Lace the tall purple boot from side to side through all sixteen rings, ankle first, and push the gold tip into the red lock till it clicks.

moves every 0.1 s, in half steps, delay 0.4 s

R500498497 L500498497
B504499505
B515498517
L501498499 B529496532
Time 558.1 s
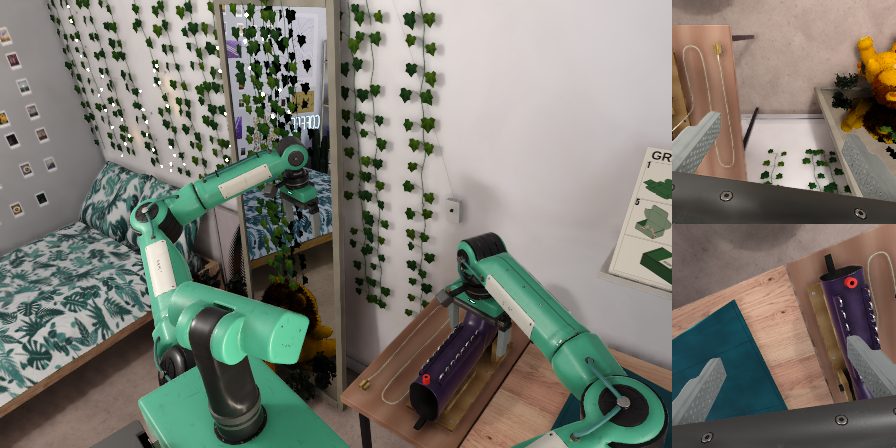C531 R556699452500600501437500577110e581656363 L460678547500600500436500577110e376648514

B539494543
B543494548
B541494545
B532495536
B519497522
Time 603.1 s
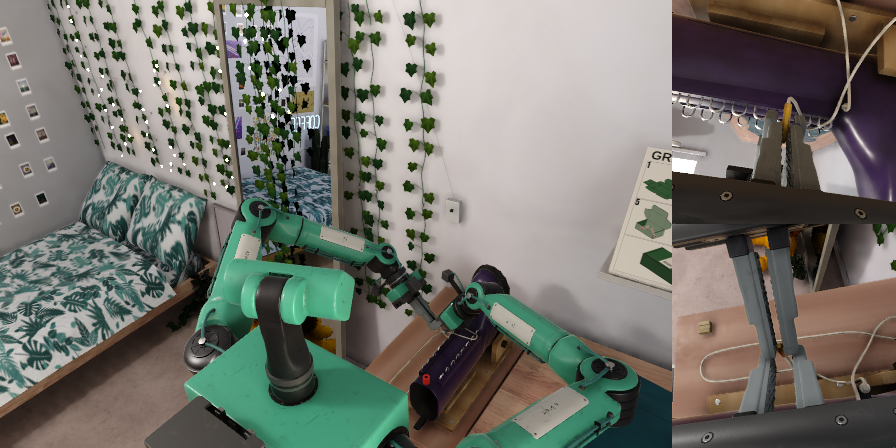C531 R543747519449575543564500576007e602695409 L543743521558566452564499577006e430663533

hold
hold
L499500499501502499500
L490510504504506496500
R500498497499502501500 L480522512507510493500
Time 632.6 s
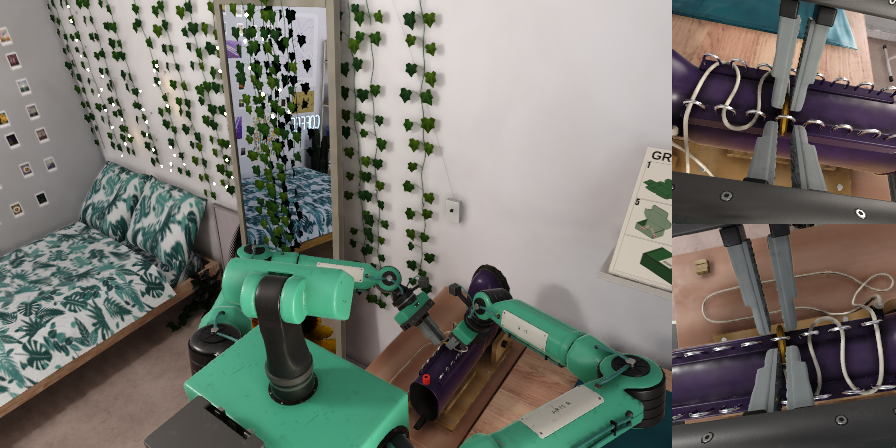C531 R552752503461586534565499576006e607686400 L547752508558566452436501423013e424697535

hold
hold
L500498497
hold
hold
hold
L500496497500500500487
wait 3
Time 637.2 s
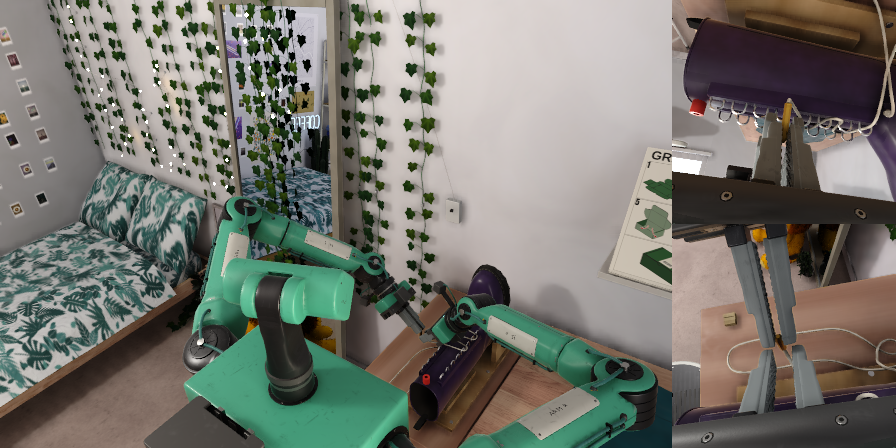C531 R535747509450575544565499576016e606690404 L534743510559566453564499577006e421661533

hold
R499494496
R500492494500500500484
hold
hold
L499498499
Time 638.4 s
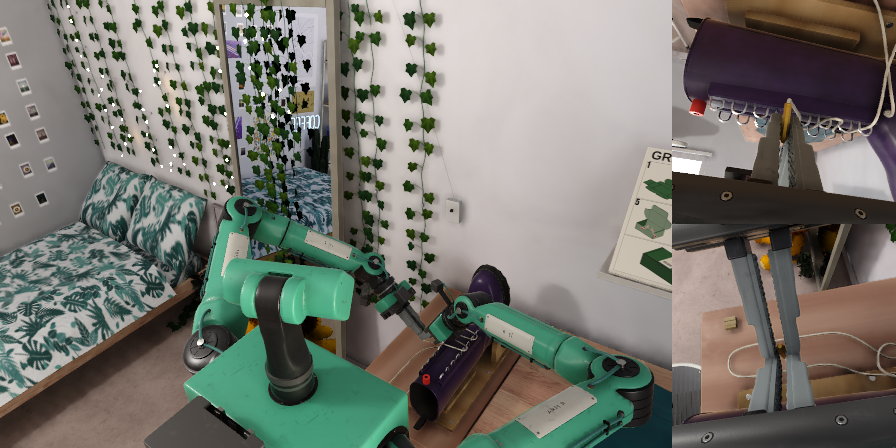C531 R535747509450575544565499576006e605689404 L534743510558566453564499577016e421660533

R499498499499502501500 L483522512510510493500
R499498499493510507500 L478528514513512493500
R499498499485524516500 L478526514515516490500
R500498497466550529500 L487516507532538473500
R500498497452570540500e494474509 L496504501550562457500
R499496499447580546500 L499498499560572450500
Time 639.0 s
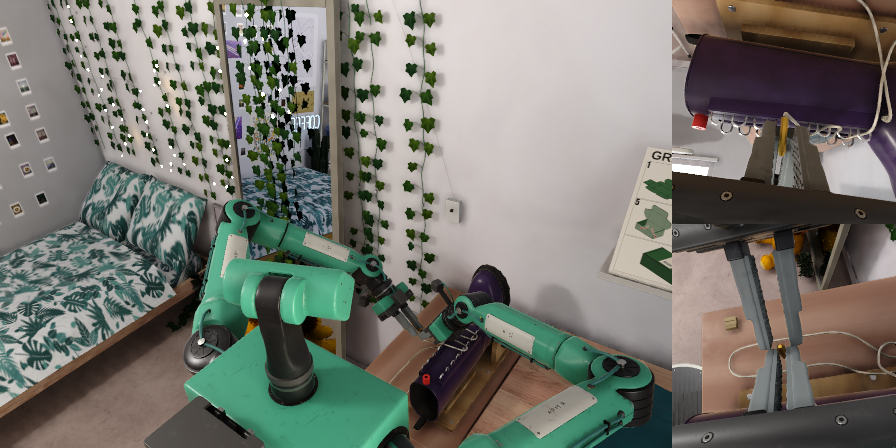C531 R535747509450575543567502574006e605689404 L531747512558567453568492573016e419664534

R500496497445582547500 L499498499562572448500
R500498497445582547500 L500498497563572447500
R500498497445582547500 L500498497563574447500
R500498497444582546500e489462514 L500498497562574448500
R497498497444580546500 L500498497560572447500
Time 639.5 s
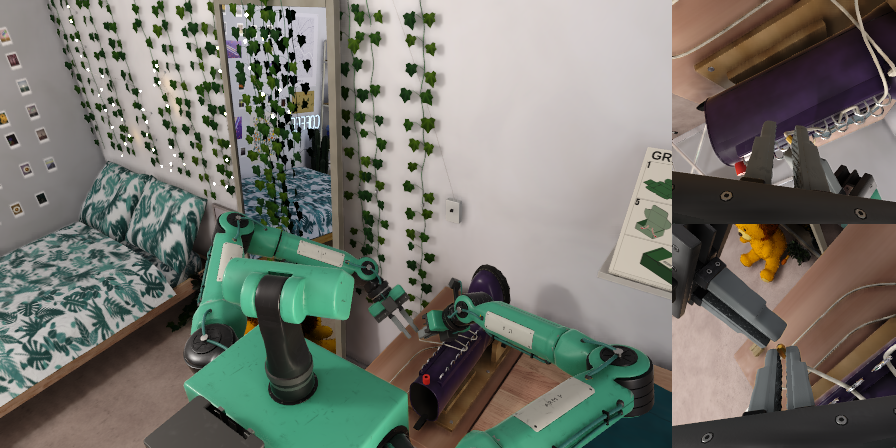C531 R535746509449574544585551512006e605682405 L530749514557567453580443516016e413675535

R499498499445580547500 L500498497560572447500e492534500
R500498497444582549500 L500498497562574448500
R500498497444582549500 L500496497563574447500
R500498497444582546500 L500498497563574447500
R500498497444582546500 L500498497562574448500
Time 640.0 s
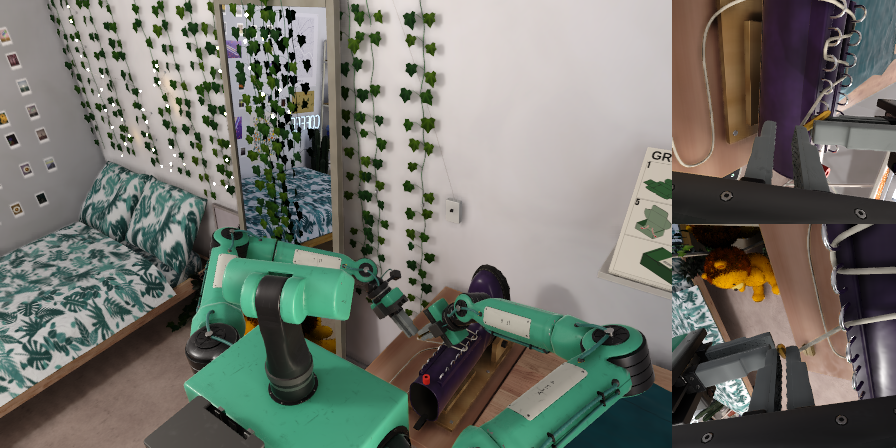C531 R535747509449574544525561425006e602672408 L530749514558567453520433429016e409685535

R497496497448578545500 L500498497559570451500
R496492499464554532500 L504496493538546467500
R494488503479530519500 L508492489520524483500
R494488503489516509500 L513490487511512491500
R497490500494510506500 L511490489508508494500
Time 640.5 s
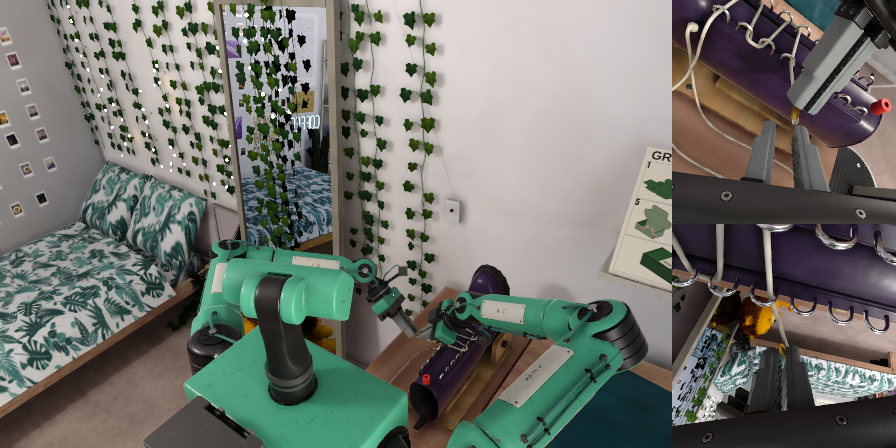C531 R534747509450574544450516415006e597660411 L530749514557567454450484415016e407694535

R497494497497504503500 L510492490506508494500
L507494493504506496500
L503496494
Le507494501
hold
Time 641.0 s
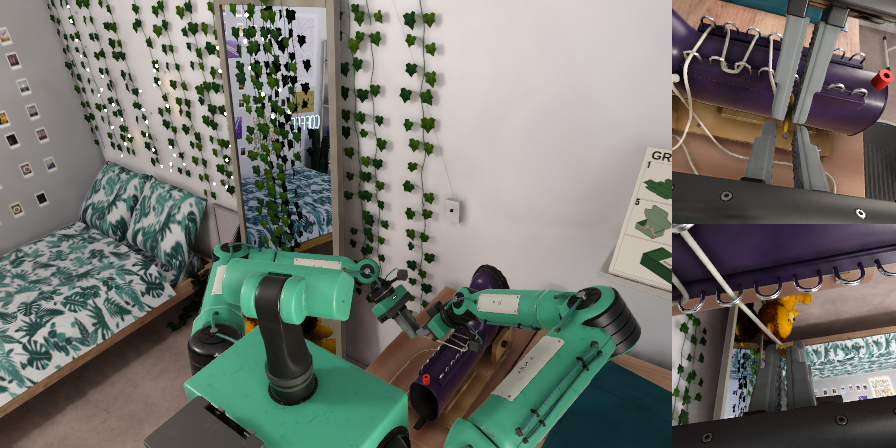C531 R533744509449574544435501424006e595657413 L532747511558567453437500423016e409695535

hold
L499496499
L499494499500500500484
hold
hold
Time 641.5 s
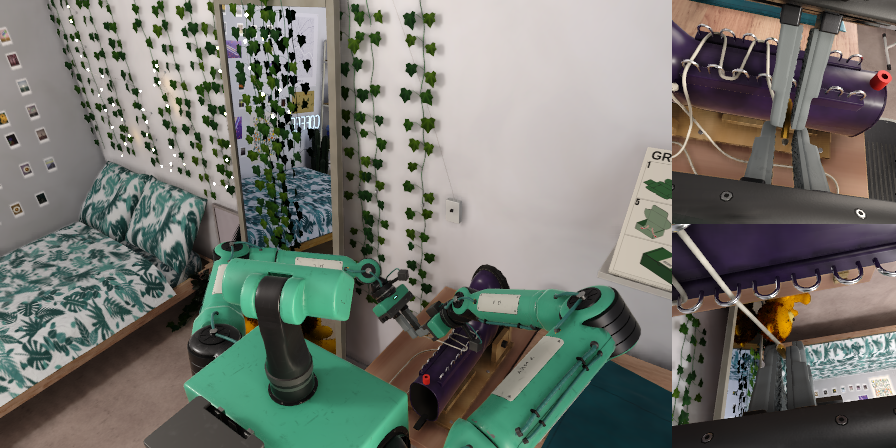C531 R533744509449575543436501423006e595657413 L533747511558567453436501423016e409694535

hold
R500498497500500500510
R500498497500500500507
hold
hold
R500496497
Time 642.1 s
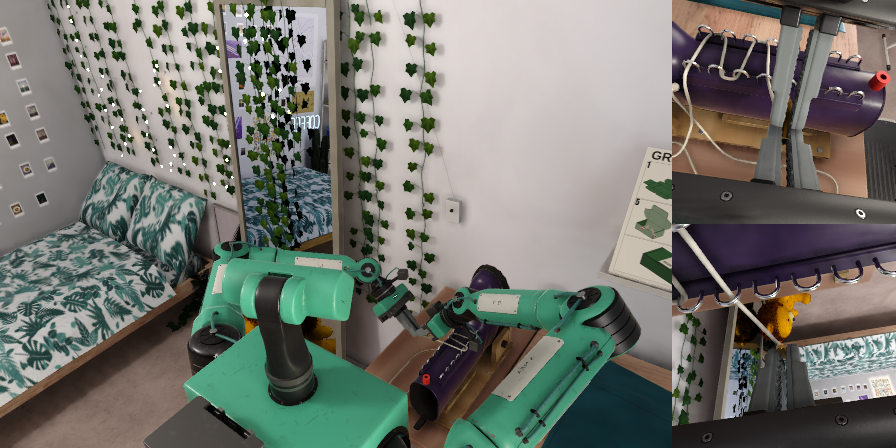C531 R533744510449574544436501424006e595657413 L532746511558567453436501423006e409694535

R506490494503496497500
R513486487508490494500 L499496499
R527488476514482491500 L489490506
R539494466515478490500 L480482514
R545498460515478490500 L469466520500500497500
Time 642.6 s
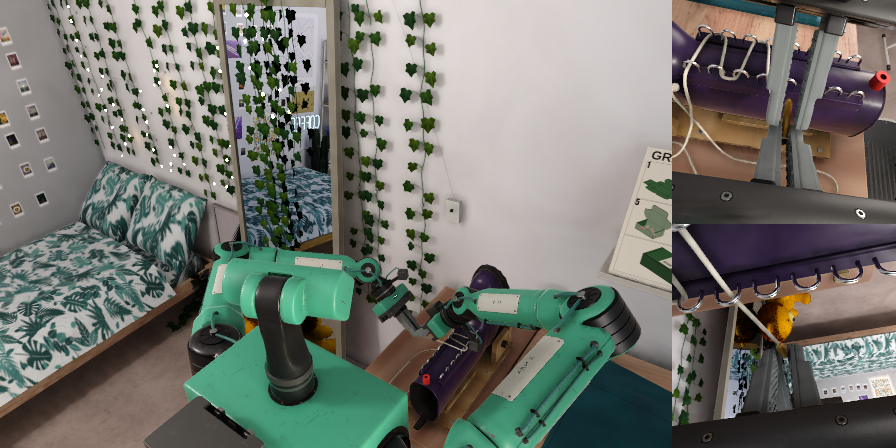C531 R534743509450575544437503422013e595656412 L532746511558567453436501423006e409694535

R543504458517480491500 L465448522499498496500
R543508461517482491500 L468424510497498494500
R542508463515482490500 L475402500494496492500
R527504476513482490500 L479392493494496489500e467470493
R507500490511484491500 L480390492494496489500e465470491
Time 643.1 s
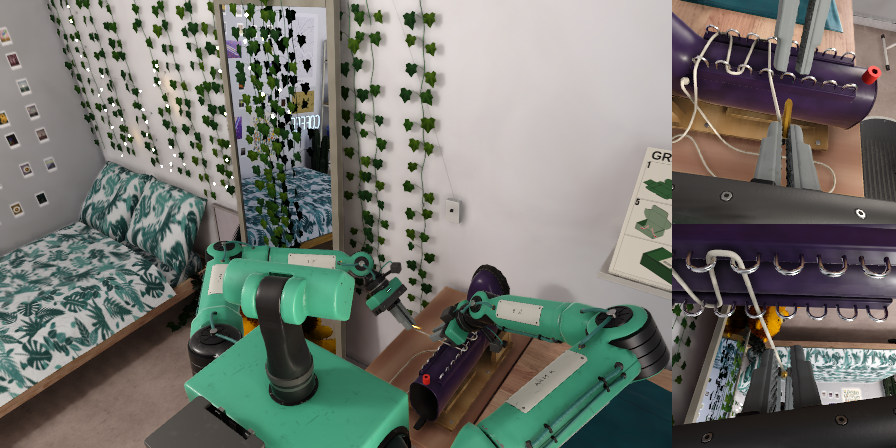C531 R544743501448573545452518414013e604661400 L527740516559566453437502422006e402692534

R496498496513482490500 L482390493494494489500e472474492
R494498497517476486500 L482388493493494487500e470474490
R496500496520474483500 L481390490493496487500
R499498496521474484500 L483388489493496487500
R499498496521474484500 L483388489493496487500
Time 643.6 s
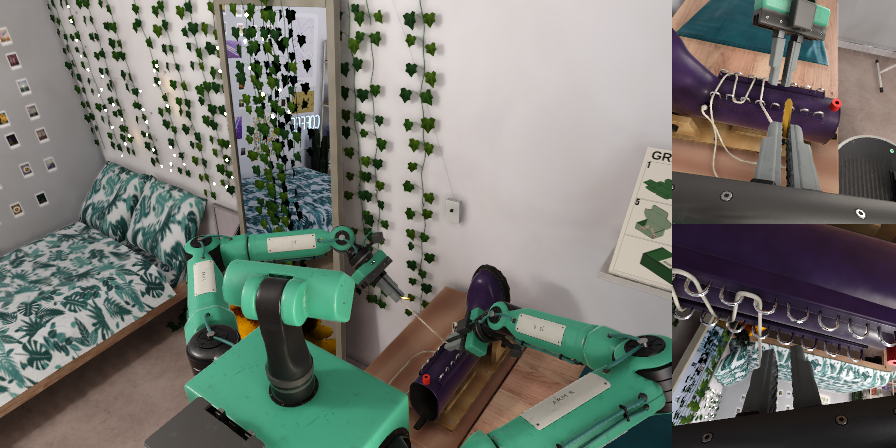C531 R549744496447572545469533411013e609667392 L521712515567558453441504420006e391685532

R497500494518474484500 L483390489496494487500
R497500494518474484500 L483388489496494487500e487474493
R499498496520474483500 L483388489493494487500e491476494
R499500496520474483500 L484390490493494487500e491476494
R499500496520474483500 L483390489493496487500
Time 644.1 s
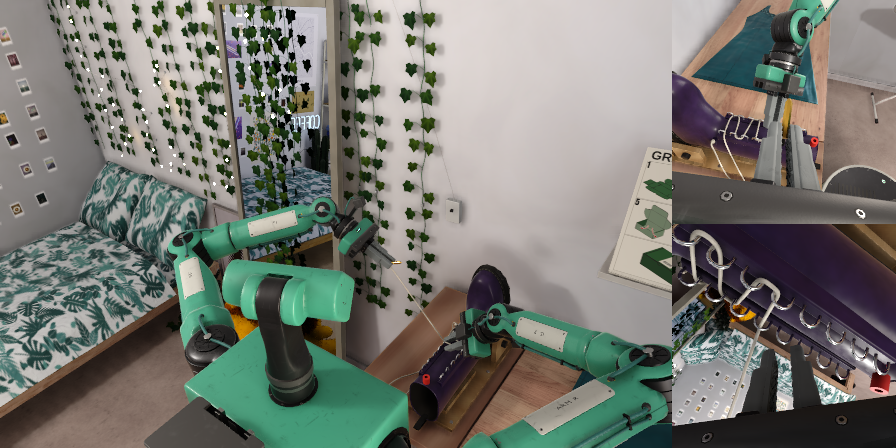C531 R549745496447572545498552415013e610671391 L516683513575547454445505417006e384679529

R499500496520474486500 L484388487493496487500
R499500496520474486500 L484390487496494487500
R500500497520474483500 L486390489496494487500
R499498496520474483500 L484390487493496487500e506470497
R499500496518474484500 L484390487493496487500
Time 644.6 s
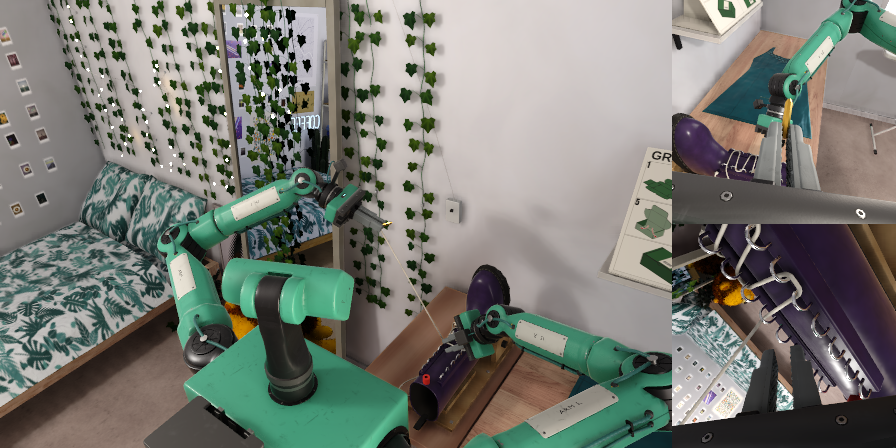C531 R548745495447572545529565430013e611675389 L511650510583534455450506413006e382672527

R500500497520474486500 L484388487494494486500
R500500497521474484500 L484388487494494486500
R500500497520474483500 L486390489493494487500
R500498497520474483500 L486390489494494489500e513464496
R500500497518474484500 L484388487496494487500e515456493
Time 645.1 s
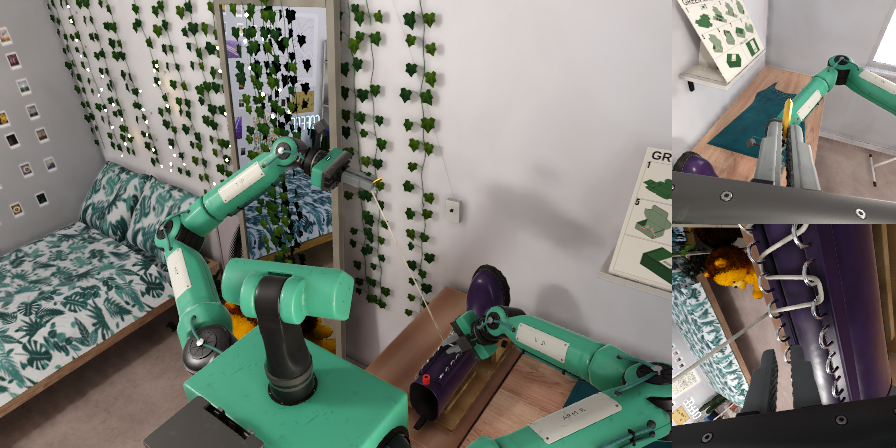C531 R548745495447572545555570453013e612679388 L507621507588521458455507411006e383665526

R500500497518474484500 L483388486494494486500e515460493
R500500497521474484500 L484390487493494487500e520462494
R500498497521472484500 L483388489493494487500e521460493
R500500497520474483500 L484390487494494486500e525456491
R501500499520474483500 L484390487494494486500e525454488
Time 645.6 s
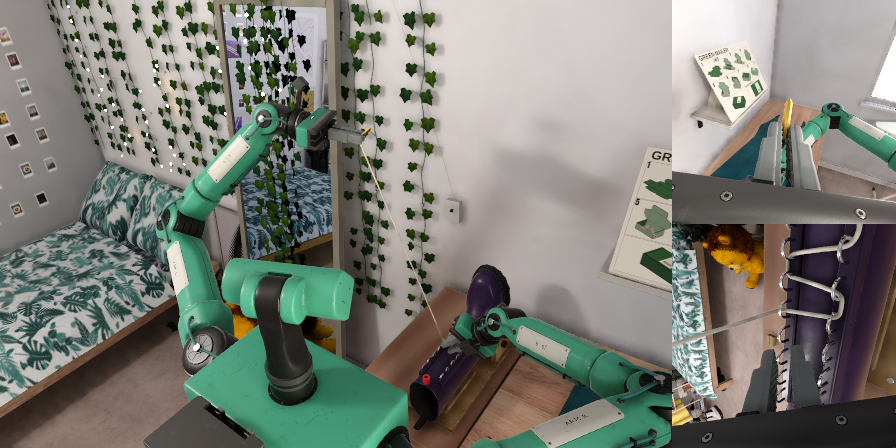C531 R548746495447572545572566478013e613683387 L503595505591510461460507409006e386654525

R500498500518474484500 L484390487493494487500e525450486
R501498499518474484500 L484388487493494487500e527448481
R500500497521474484500 L484388487494494486500e528448480
R500500497521474484500 L484388487494494486500e531448477
R500498500518474484500 L486388486494494486500e531444474
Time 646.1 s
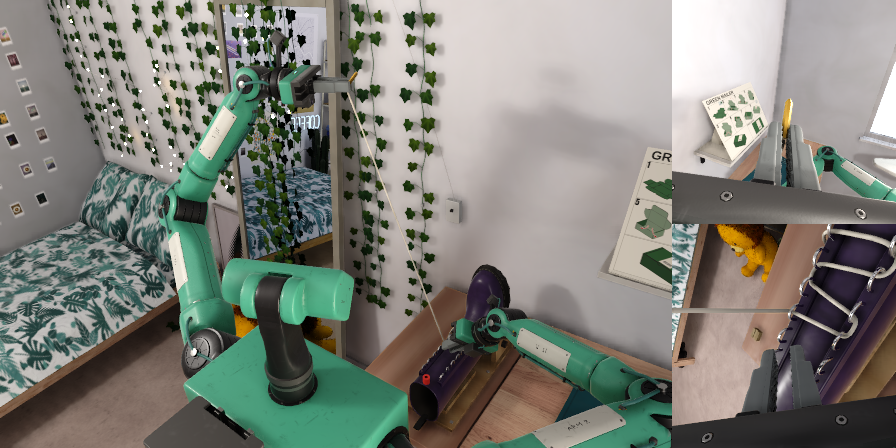C531 R549746495447572545583555509013e613686387 L498565503594498465465505406006e392642521

R500498500518474484500 L486388486493494487500e532444470
R500498500520474483500 L486392489494494489500e535444467
R501500499520474483500 L486402489494496489500e534450466
R500498500521472484500 L489412489494496489500
R500498500520474486500 L489428492496496490500
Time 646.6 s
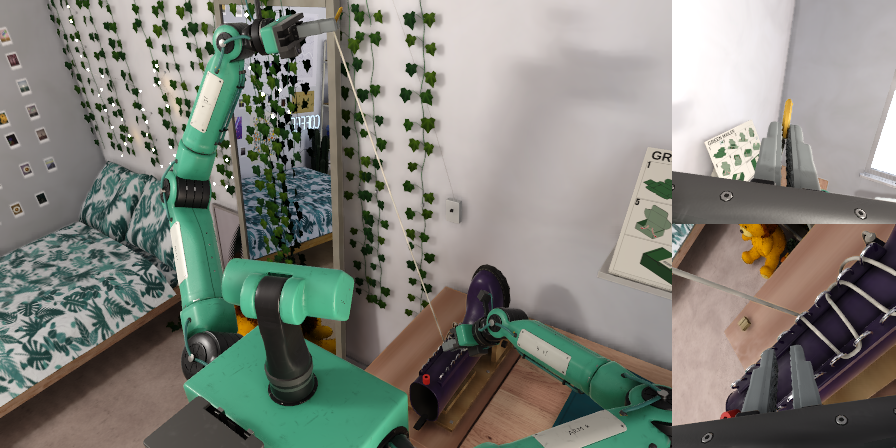C531 R549746495447572545584536541013e613689386 L494533500594484471471503404006e400626514

R500498500518474484500 L491442492497496492500
R499498501520474483500 L493456493
R499498501518474484500 L494468494499498496500
R500498500515480487500 L496482496
R500498500511486491500
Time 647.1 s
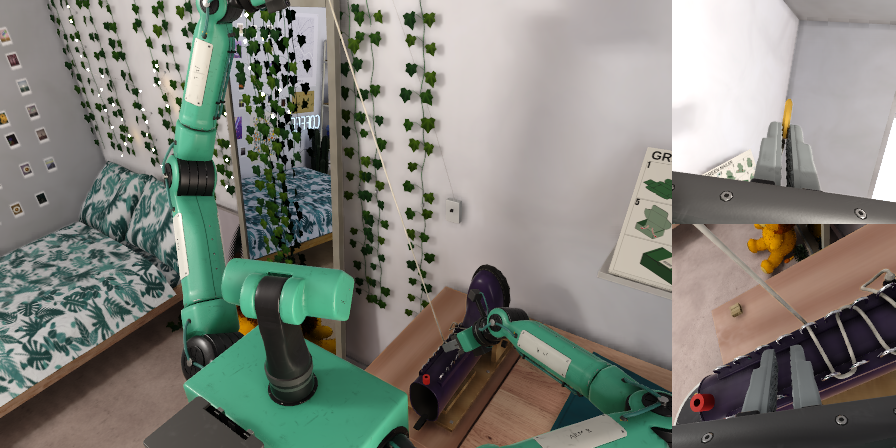C531 R549746496447572545574513566013e613692386 L491513498594475475474501403006e407614505

R500498500507492496500 L499498496
R499498499
hold
hold
hold
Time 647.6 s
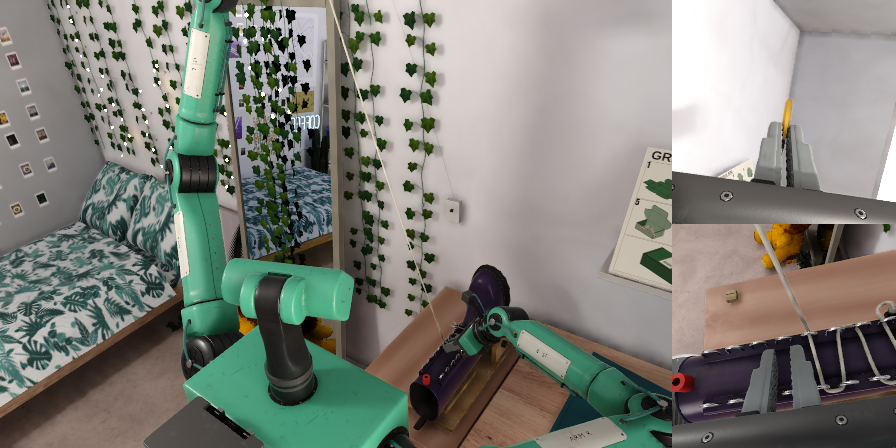C531 R550746496447572545565499576013e613694386 L490510498593474475475501403006e409612503

hold
hold
hold
hold
hold
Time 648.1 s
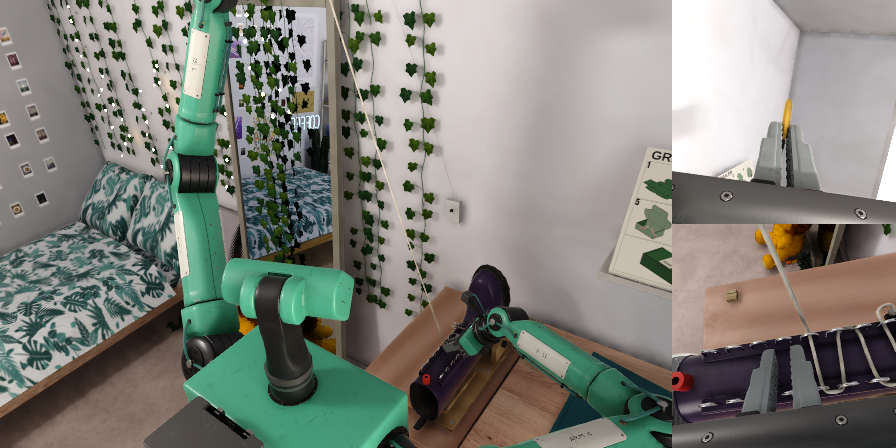C531 R549746496447572545564499576013e613694386 L490510498593474475475501403006e409612503

hold
hold
hold
hold
L500520500501502501500
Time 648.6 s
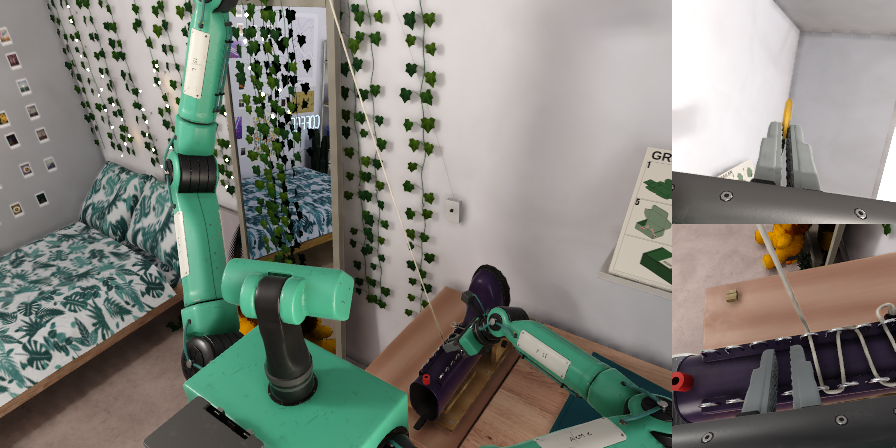C531 R549746496447572545565499576013e613694386 L490510498593474475475501403006e409612503

L502548507503504506500
L503576517504506510500
L505596521507508513500
L507604521507508513500
L509606520507508515500e474558539
L509604517507508515500e476556533
L509604517509508514500e479558533
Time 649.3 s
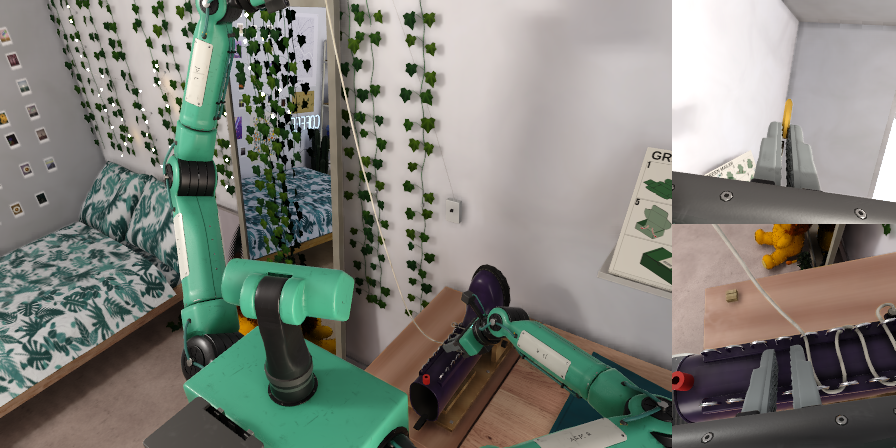C531 R549746496447572545565499576013e613694386 L492522501594479472472502404006e404621511

L509604520507510513500e482556530
L509604523506510514500
L509604523507508515500
L509604520509508514500
L510602518507508513500
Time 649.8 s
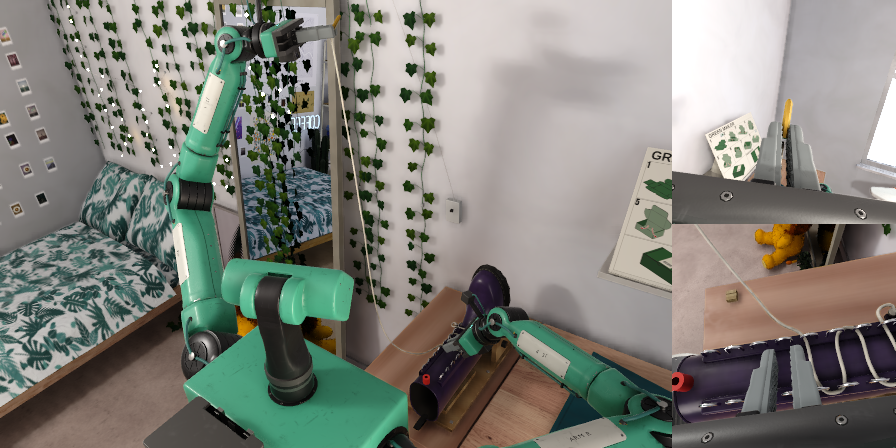C531 R549746496447572545565499576013e613694386 L494554508593494464464505407006e397637520

L510604518506508514500
L509604520506508514500e486542511
L509604520509510514500e486540509
L509604520509510514500
L510604521507508513500
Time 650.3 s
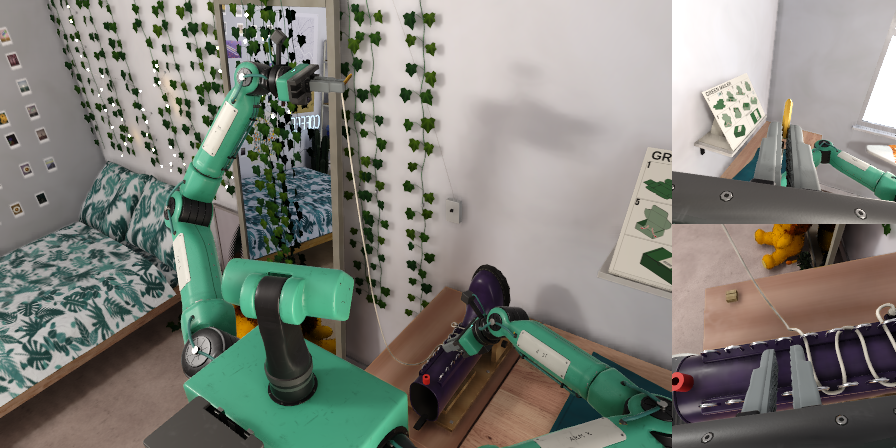C531 R549746496447572545565499576013e613694386 L497582515590508457457505410006e392651526

L512606520507508513500
L510604518506508514500
L510602515506506514500e493528504
L511604514507506513500e492526503
L509604514507506513500e494526503
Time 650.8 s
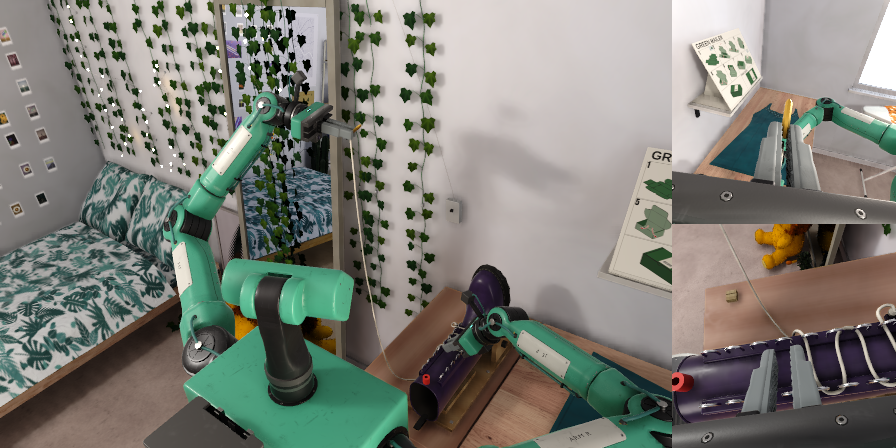C531 R549746496447572545565499576013e613695386 L500609521585520452450505414006e388663528

L510606515507508513500
L511604514507508513500
L513604513507506513500
L513604510507504513500
L510604507507504513500e504522504
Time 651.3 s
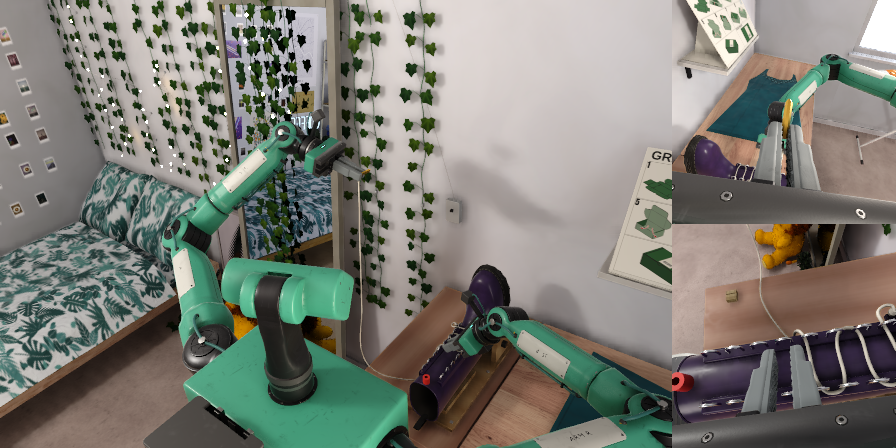C531 R549746496447572545565499576013e613695386 L503640527578534448443504418006e386671529

L511604506509506511500e507518504
L513604504507506510500e507522504
L514606503506504511500e511524506
L514604500507502510500
L516604496507502510500
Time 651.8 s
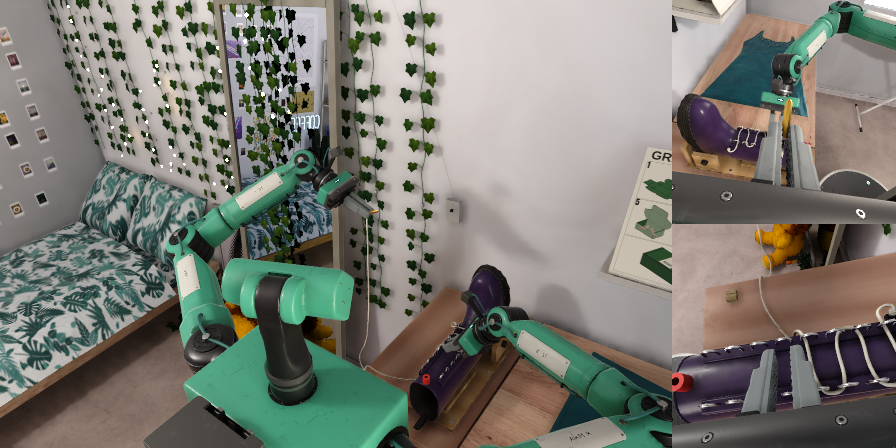C531 R549746496447572545565499576013e613694386 L506666530572545446439502421006e386678529

L517602491506502508500
L517604486506500508500
L517604483507500507500e513522504
L520602480507500507500e520522505
L525600477507500507500e524526507
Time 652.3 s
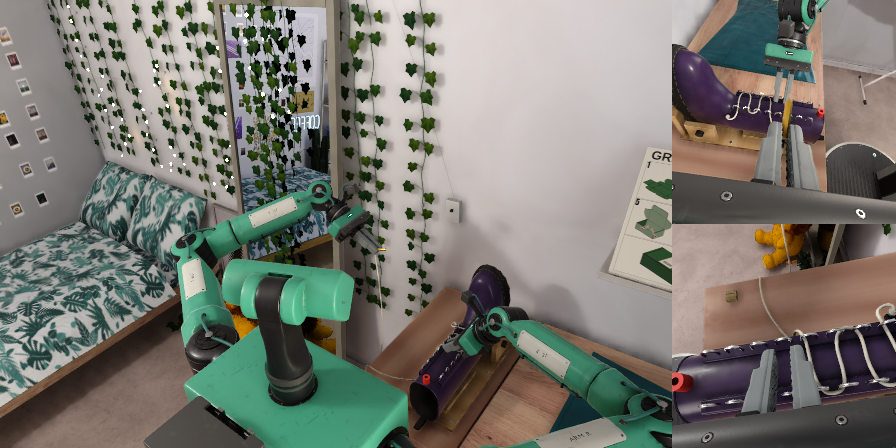C531 R549746496447572545565499576013e613695386 L510695531565554447437501423006e388685531

L528600471506500506500e531526508
L532596467506500506500
L539588463506500506500
L546582453504500507500
L556570446506498506500
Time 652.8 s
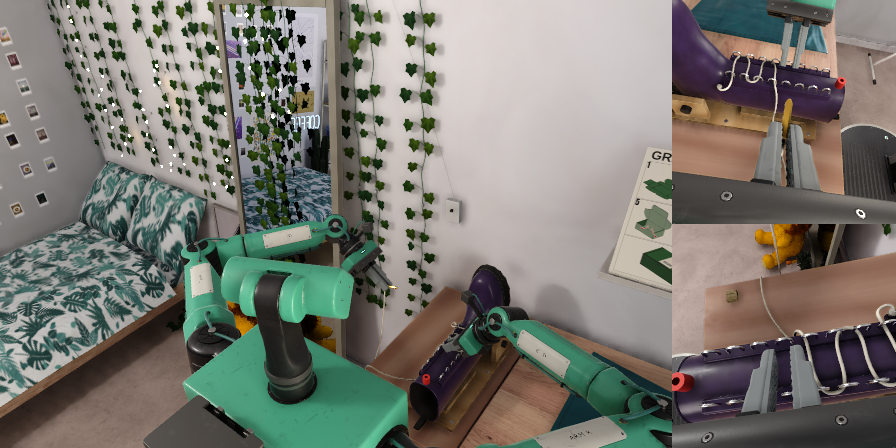C531 R549746496447572545564499576013e613695386 L516724526561561450436501423006e393691532

L561558440504498504500
L552542447503500503500e562508508
L536528460e548502505
L518512479e527508501
hold
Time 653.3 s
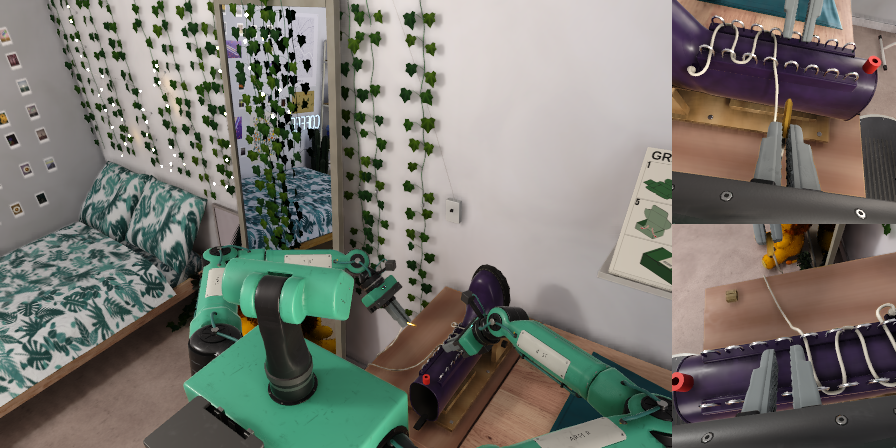C531 R549746496447572545565499576013e613694386 L529747515558567453436501423006e407698534

L499498499
hold
hold
hold
hold
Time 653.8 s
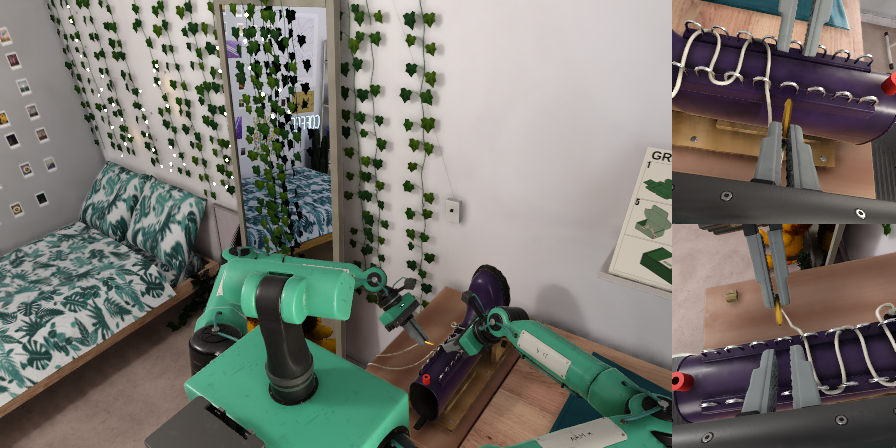C531 R549746496447572545564499576013e613694386 L536752508557567454436501423006e413699535

hold
hold
hold
hold
hold
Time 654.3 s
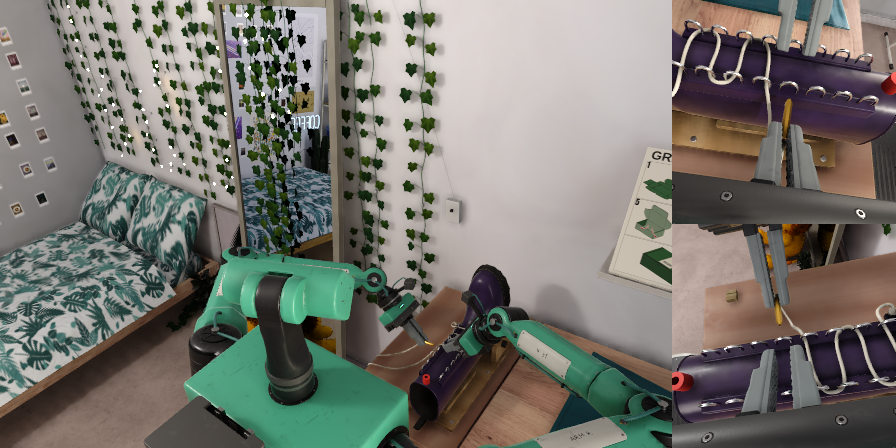C531 R550746496447572545565499576013e613694386 L536752508557567453436501423006e413699535

hold
hold
hold
hold
hold
